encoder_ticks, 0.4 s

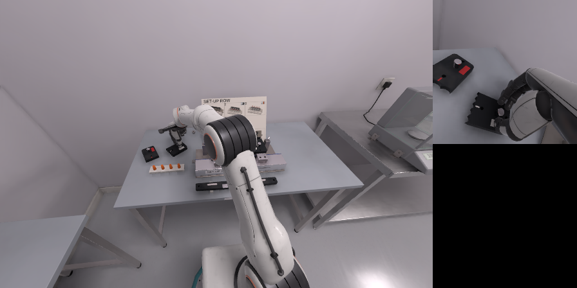R joints -22 36 80 -4 31 -14, 750 316 876, 0 0 -100, 90 43 0, 30, tips 21 40 176, 34 92 178, 9 91 178, -14 57 94, -30 56 85. Torso joints 427. Base. Head -6 42. Camera 25 149 1500, 74 -8 -67, -10 -99 0
1793,2453,2961,2003,2405,1885,30,21,40,176,34,92,178,9,91,178,-14,57,94,-30,56,85,427,0,0,2048,1980,2526

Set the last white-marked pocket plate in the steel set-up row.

1793,2461,2972,2011,2382,1889,7,21,52,176,34,81,178,9,80,178,-14,57,93,-31,56,84,427,0,0,2048,1980,2526
